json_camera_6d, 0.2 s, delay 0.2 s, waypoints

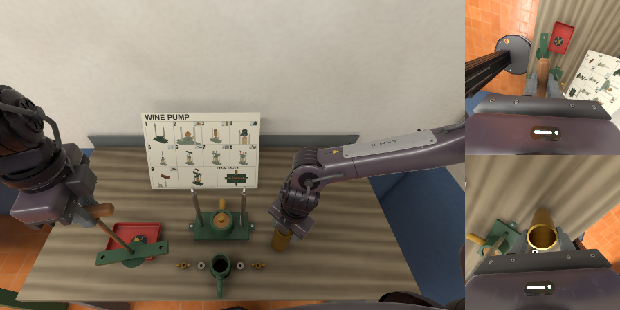R 155 225 669, 0 65 76, 71 54 -46, 56. L -248 102 390, 0 64 77, -17 -76 63, 19. Base. Head -10 50. Camera 777, 0 -64 -77
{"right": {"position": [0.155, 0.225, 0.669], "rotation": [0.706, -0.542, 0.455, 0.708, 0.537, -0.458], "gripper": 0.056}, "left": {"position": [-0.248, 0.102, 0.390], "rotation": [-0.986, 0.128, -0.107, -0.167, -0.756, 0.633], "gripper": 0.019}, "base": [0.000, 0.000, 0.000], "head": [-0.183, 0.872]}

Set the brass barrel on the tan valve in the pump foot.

{"right": {"position": [0.137, 0.183, 0.616], "rotation": [0.707, -0.540, 0.457, 0.707, 0.543, -0.452], "gripper": 0.046}, "left": {"position": [-0.248, 0.100, 0.388], "rotation": [-0.987, 0.122, -0.104, -0.160, -0.755, 0.636], "gripper": 0.000}, "base": [0.000, 0.000, 0.000], "head": [-0.176, 0.872]}
